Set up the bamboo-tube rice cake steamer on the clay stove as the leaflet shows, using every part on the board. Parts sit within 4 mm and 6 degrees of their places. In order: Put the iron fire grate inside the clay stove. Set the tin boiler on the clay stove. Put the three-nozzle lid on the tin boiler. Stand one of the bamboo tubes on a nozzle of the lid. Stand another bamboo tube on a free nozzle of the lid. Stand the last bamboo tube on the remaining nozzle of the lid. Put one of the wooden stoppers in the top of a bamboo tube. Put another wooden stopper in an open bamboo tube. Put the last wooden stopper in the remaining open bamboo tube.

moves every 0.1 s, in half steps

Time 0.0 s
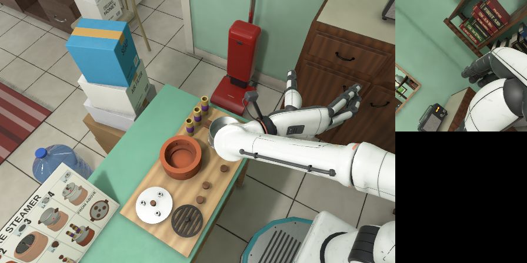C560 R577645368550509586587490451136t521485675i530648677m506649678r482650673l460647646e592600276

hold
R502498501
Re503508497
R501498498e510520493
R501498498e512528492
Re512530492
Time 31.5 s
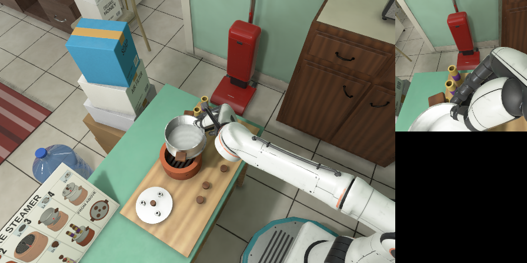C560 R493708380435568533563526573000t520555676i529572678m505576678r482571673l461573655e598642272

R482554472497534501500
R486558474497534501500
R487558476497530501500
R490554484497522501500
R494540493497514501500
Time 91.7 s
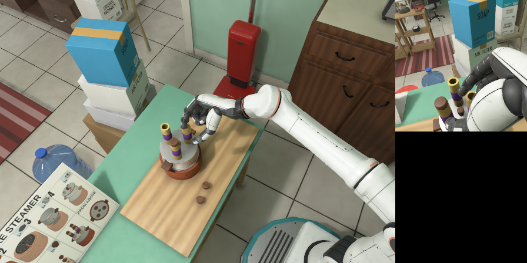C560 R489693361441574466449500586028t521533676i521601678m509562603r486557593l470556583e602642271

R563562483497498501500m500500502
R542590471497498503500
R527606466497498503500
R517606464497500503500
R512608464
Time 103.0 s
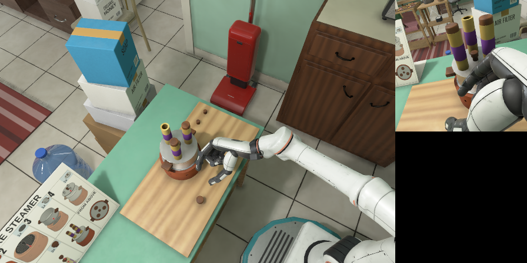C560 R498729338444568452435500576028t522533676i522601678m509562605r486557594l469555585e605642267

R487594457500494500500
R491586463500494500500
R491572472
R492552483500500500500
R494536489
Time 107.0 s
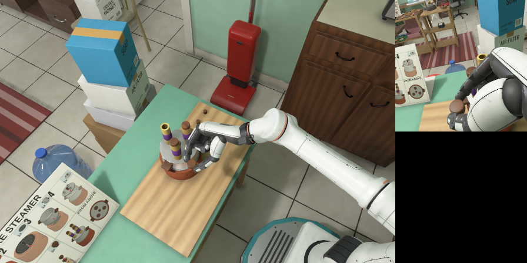C560 R487697339444568453436500577012t521542676i523586678m509564589r486560580l469559573e607642264

R463430556500504500500
R452454570
R446482579499502502500
R445504582499504502500
R445514582
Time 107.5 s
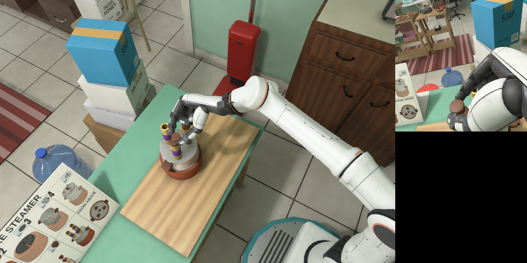C560 R475687358444569454438501578012t521542676i523586678m509564589r486560580l469559573e595643281

R449520578501504503500
R457522566501506503500
R469522548
R484524526
R494520513
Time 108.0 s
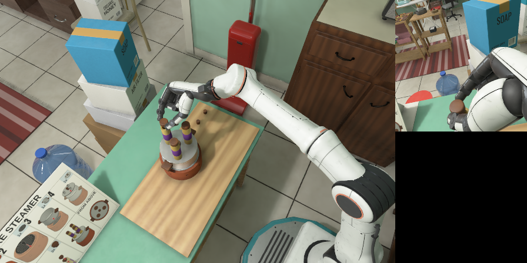C560 R464693374443569455439501579012t521542676i523586678m509564589r486560580l469559573e584649295

hold
Rt502513497i501488497r499501499
hold
hold
R500500500
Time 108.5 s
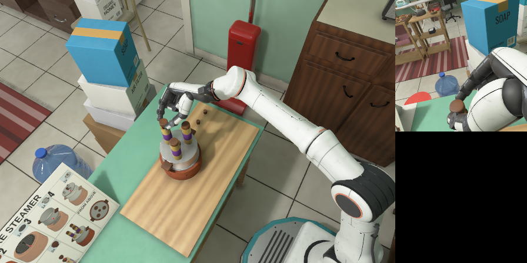C560 R464694375442568456440501580012t522542676i522586678m509564589r485561579l469560572e584649295

R499504502
R500508500
R503508499
R503508499
R503508499
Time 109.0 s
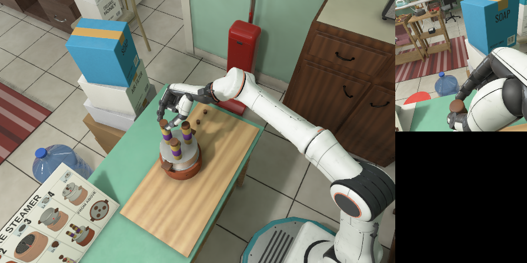C560 R464696375442568456440500580012t522542676i522586678m509564589r485561579l469560572e584649296

R501510498
R501508498
R503508499
R503508499
R503506499
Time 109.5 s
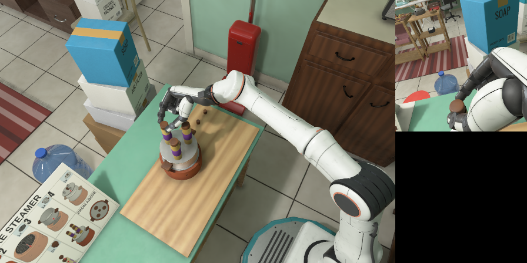C560 R464699375442568456440500580012t522542676i522586678m509564589r485561579l469560572e584649296

hold
hold
hold
Rt500506498i501494498
R501500498t500499500i500499500
Ri500501500
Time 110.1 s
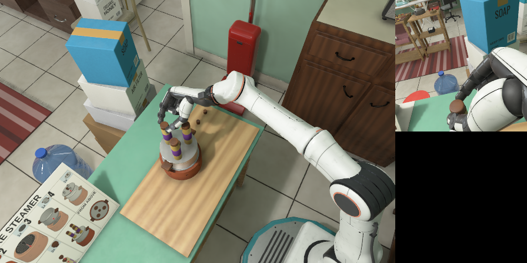C560 R464700375442568456440500580014t522540676i522587679m509564589r485561579l469560572e584649296

Rt500499500i500502500
Rt500499500i500502500
Rt500497500i499503500
Rt500492500i499510500m500498506r500498505l501497503
Rt500491500i500511499m500499506l500498504
Rt500495500m499498511r501496506l501497508
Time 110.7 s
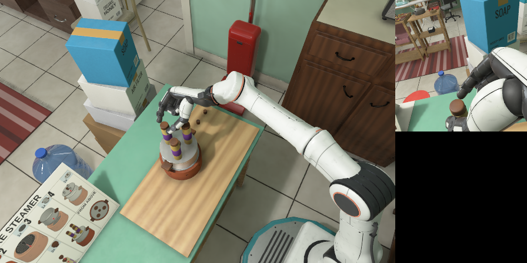C560 R464700375442568456440500580026t522533677i521597678m510563594r485559583l469557575e584649296

R504496500t500499500m499500506r500499507l501499505
R509484504t500501500r500499506
R517470510m500500503r500500506l501500502
R535460516m500500503r500500503l500500502
R552454517m500500503r500500503l500500502
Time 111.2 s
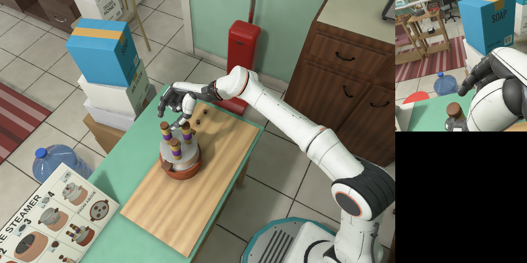C560 R467695378442568456440500580028t522532677i522601678m509562602r486557592l470556582e585648296

R569456516m500500503l500500502
R581462515m500500503l501500502
R588470514
R586472513
R576476511m500500501
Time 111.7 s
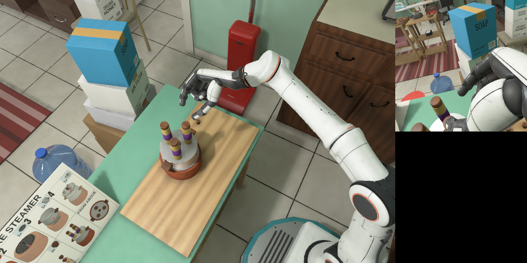C560 R489686382441568457441500580028t522532677i522601678m509562605r486557594l470556584e593646292

R565482508
R550486506
R536490503
R517494501
hold
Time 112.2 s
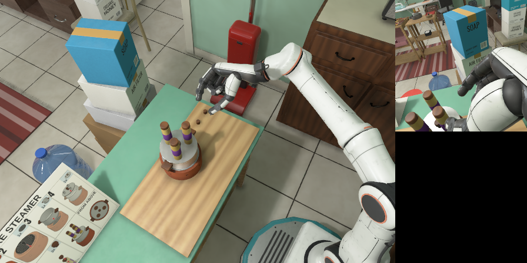C560 R500682383441568456440500580028t522532677i522601678m509562605r486557594l470556584e596645290

R501500498
hold
hold
hold
hold
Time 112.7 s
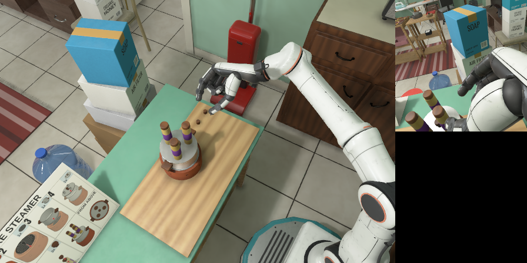C560 R500683383442568456440500580028t522532677i522601678m509562605r486557594l470556584e596645290

hold
hold
hold
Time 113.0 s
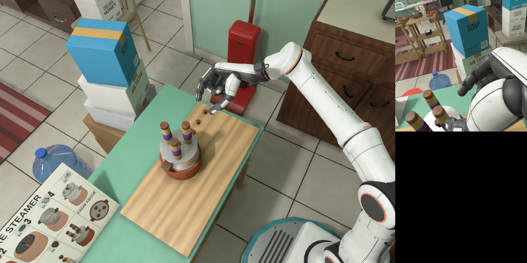C560 R500683383442568456440500580028t522532677i522601678m509562605r486557594l470556584e596645290

R501498498
done
